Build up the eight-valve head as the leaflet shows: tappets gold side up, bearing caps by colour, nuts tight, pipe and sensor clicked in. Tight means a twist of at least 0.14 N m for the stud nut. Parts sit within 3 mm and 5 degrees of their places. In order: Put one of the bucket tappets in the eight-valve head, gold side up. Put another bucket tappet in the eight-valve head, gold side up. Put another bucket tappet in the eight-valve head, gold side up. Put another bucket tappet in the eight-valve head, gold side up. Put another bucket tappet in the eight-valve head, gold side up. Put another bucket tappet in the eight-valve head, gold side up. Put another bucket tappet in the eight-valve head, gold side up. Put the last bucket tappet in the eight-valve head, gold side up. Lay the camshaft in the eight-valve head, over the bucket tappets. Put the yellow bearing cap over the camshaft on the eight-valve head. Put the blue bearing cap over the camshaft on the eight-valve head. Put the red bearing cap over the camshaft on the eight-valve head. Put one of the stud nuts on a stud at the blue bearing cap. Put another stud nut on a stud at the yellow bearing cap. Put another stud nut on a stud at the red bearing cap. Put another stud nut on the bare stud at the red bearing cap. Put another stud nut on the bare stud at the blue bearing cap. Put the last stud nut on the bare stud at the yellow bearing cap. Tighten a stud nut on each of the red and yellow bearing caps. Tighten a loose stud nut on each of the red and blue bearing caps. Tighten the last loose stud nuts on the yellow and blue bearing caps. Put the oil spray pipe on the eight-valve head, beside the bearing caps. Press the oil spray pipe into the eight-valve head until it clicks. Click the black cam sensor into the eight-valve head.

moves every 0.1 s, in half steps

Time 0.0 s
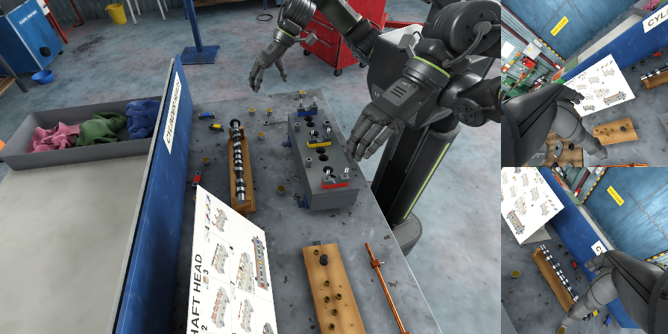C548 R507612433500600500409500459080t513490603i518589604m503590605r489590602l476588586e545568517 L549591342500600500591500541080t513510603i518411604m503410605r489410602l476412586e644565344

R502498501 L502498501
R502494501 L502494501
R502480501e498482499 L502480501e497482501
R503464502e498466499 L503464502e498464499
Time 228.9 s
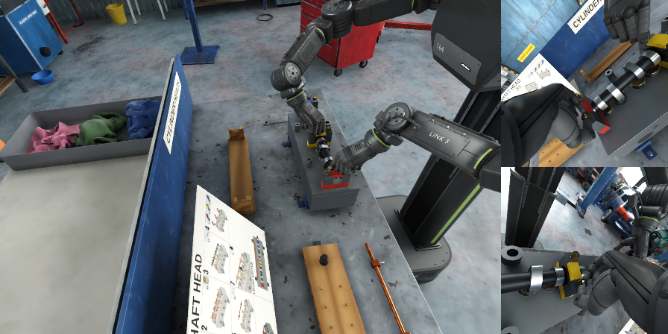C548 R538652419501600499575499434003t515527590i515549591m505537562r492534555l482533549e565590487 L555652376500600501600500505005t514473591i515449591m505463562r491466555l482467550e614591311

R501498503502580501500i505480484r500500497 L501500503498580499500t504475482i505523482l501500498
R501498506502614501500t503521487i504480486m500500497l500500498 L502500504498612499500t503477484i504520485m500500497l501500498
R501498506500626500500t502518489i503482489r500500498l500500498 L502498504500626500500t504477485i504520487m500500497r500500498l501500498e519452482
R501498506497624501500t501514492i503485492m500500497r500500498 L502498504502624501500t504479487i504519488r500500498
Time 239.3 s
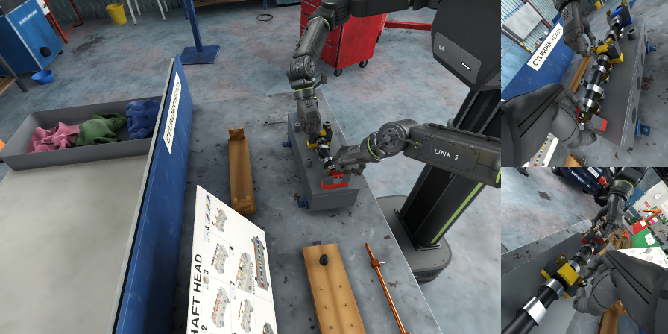C548 R538652420499600502530502405008t514525591i515554592m505536562r492534555l482533549e567586502 L556652376503600499588497452008t515475591i515446592m505463562r491466554l482467549e618586307

R507496497495364497500i500495500e485528386 L497494498503364507500
R507496497495396497500t500502500i500497500 L497494498502396508500i499500500
R506496499496438499500t500504497i501493496e488490435 L498494499500436507500
R504496501499476502500t501514491i503485490m500500498r500500498l500500498 L500496500499474504500t500496497i501507497m500500499l500500499
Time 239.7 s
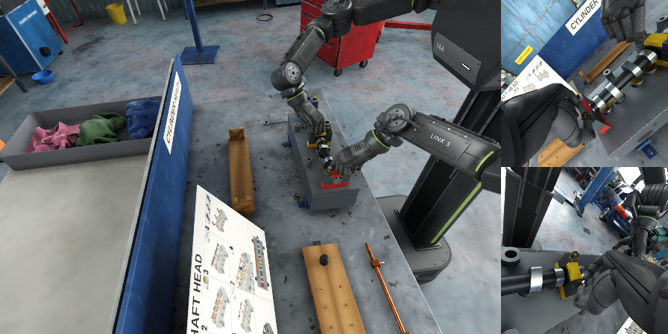C548 R538652419501600499574499433003t515527590i515549591m505536562r492534555l482533550e565590488 L555652376500600501600500504005t515474591i515448592m505464562r491466555l482467550e615592311

R503496502501512503500t503523484i505479483m500500497 L501496503499510502500t502485491i504517490m500500498r500500498l500500498
R502498504502560501500i505480484r500500497l501500498 L501498503498560499500t503476483i505523483m500500497
R502498504502602501500t503522486i504480486m500500497l501501498 L502498504498602499500i505520485m500500497r500500497l501500498
R501498506502626501500t502520488i504482488m500500497r500500498 L502498504498626499500t503477486i505519487m500500497l501499498
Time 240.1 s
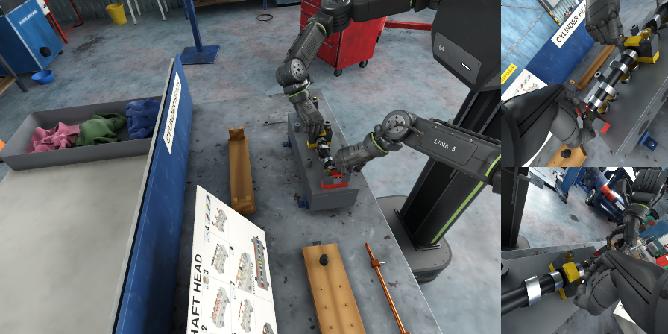C548 R538652419500600501548501412002t516528590i515549591m506536558r492534552l483533547e566588494 L555652376501600499596499471002t515472591i515451590m506464559r492466553l482467548e617590309

R501498506500632500500t501516491i503485491r500500498l500500498 L502498504500632500500t502481488i503517489m500500497r500500498e506452487
R502498504497622501500t500512493i502488493m500500497r500500498l500500498 L502498504503620502500t502484490i503515491r500500498l500500498
R504498505497608501500t500508495i502492496r499500498 L501498503504606505500t501489493i502512494m500500497r500500498l500500498
R507498504496598499500t499505497i500494498m500500497r499500498l500500498e498438511 L501498503502596504500t501493496i501509496r500500498
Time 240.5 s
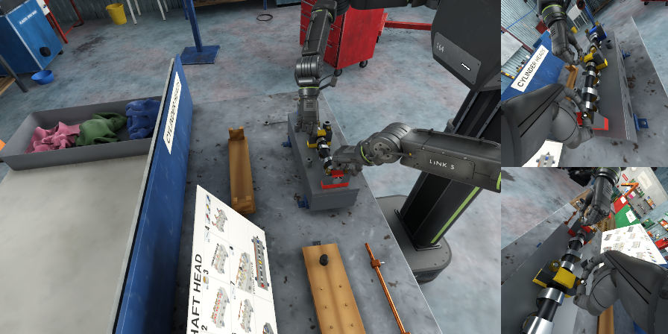C548 R537652420499600502483502401002t516528590i518549591m506536555r492534550l482534545e567578504 L555652376501600499558499418001t514471590i519451591m506464555r492466551l482467545e617584307

R509498504496596499500t499504498i498495498r500501498l500501498e502478508 L501498503502598504500t501495497i499507497m500500498r500500498l500499498e477498509
R508498503496604499500m500501498e506524513 L501496506502606501500t502498499i498505498m500499498r500499498e471506514
R506498502497616501500r500501499e503550502 L501496506503618499500t502499499i500505498
R502496501498630503500t501503499m500501499 L501498506503630499500t501499499m500499500r500499499l500499499e421512553
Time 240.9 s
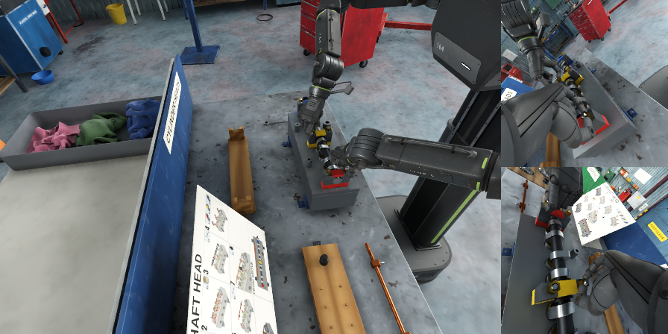C548 R538652420502600502432503427003t514528590i515550592m506537553r492535548l482534543e567578505 L555652376500600499503499400003t516472590i515450591m506463553r492465548l482466544e611585311

R501494503497632505500t501502499i501495498 L503496507503632499500i500503499
R502494501496604507500t500501500i500499500 L504496505503602499500t499499500i500501500l500500501
R502494501497556505500t499500500i500501500m500499501 L502496504503556499500t499500500i500499500m500501500r500501501l500501501
R502496501501480503500t500499500i500502500 L502496501501480498500t499501500i500498500e507492493
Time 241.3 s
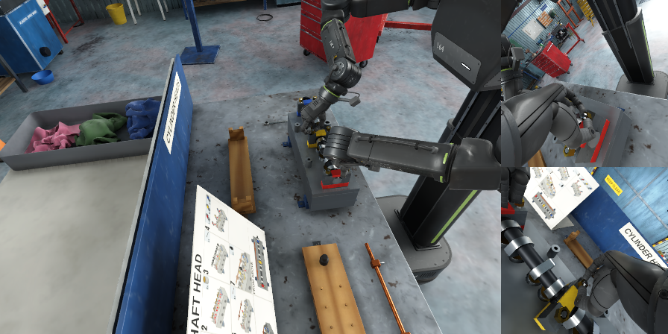C548 R538652420500600500405500469004t513527591i515551592m506537553r492535548l482535543e567586501 L555652377500600500454500411005t515474591i515450592m506463554r492466549l482466544e601586319

R502498501502418501500t501498499i500503500 L500498500500418500500t500501500i500497500
R503498499500380500500t501498499i500504500e507446541 L501498498500380500500t500502500i500497500
R504498501498368499500t500496500i499504500 L501496498502368501500t500504500i500496500
R502496501497376501500t500498501i499503500m500500503r500499503l500500502 L503496499502376501500t499503500i499497500m500500504r500500503l500500501
